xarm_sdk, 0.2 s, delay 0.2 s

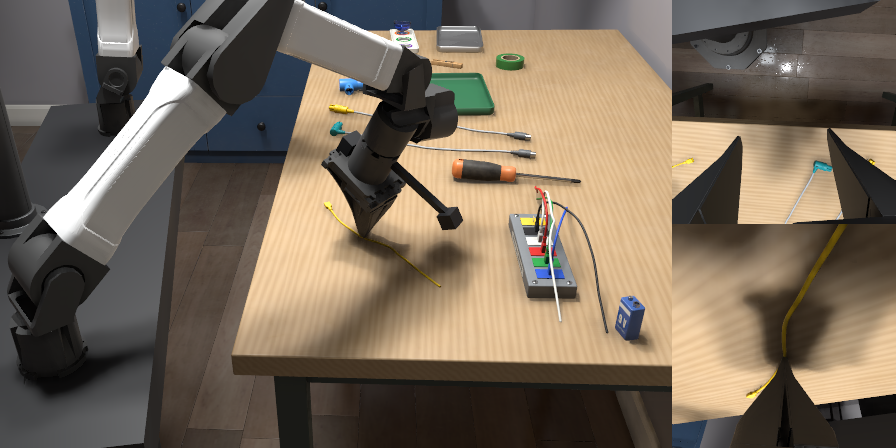R 431 -33 814, -32 37 -87, -77 -64 1, 0. L 285 285 992, -11 2 -99, 5 100 1, 75. Camera 283 -933 1369, 10 85 -51, 99 -13 -2
right.set_servo_cartesian([431.1, -33.2, 814.1, 179.7, 29.2, -50.1])
right.set_gripper_position(0)
left.set_servo_cartesian([284.8, 285.4, 992.2, 179.4, -6.2, 177.1])
left.set_gripper_position(850)

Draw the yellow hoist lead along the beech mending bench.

right.set_servo_cartesian([431.4, -32.7, 815.9, 179.9, 29.3, -49.5])
left.set_servo_cartesian([284.9, 285.4, 992.2, 179.4, -6.2, 177.2])
